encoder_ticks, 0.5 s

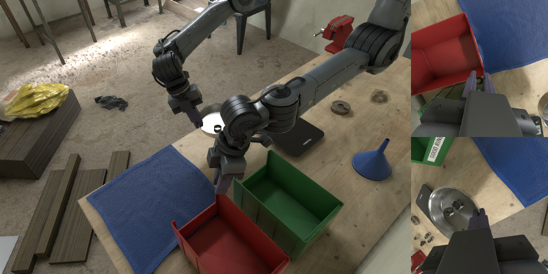R joints 18 -12 12 58 -60 -87 -4, 443 -65 1018, -20 32 -93, 81 -48 -34, 3. L joints 17 1 -6 73 -20 -75 -3, 565 181 1058, 22 -5 -97, -47 -88 -6, 18. Torso joints 771. Camera 818 475 1636, -41 -55 -72, -77 63 -5
2256,1916,2181,2710,1363,1058,2006,3,2237,2065,1975,2878,1826,1191,2017,18,771

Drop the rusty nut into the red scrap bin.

2260,1914,2190,2706,1359,1053,2005,0,2421,2099,1961,2512,1865,1345,1951,0,771
